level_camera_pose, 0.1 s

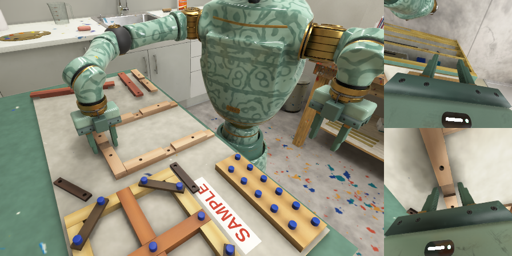R -245 425 481, 0 100 0, 83 0 56, 46. L 329 344 419, 0 100 0, 57 0 -82, 46. Base. Camera 454, 1 60 80, 100 -1 0
R439606370500600500583500556046 L582586355500600500557500418046 B500500500

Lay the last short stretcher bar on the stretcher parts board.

R439600370
